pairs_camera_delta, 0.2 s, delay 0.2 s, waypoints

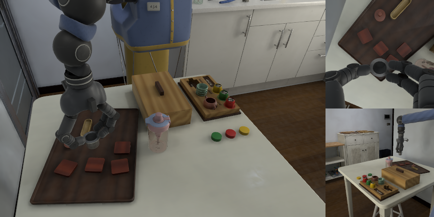R -197 81 659, -3 79 61, 72 -41 56, 34, tips 0 -31 159, 15 27 160, -15 25 160. Camera 636, 3 -78 -62

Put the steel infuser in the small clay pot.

position x=+80 y=-60 z=+35 rotation rx=+1.0 ry=+0.1 rz=-0.6 grip=-15 thumb thumb_x=+0 thumb_y=+1 thumb_z=-1 index index_x=+0 index_y=-2 index_z=+0 middle middle_x=+0 middle_y=-2 middle_z=-1
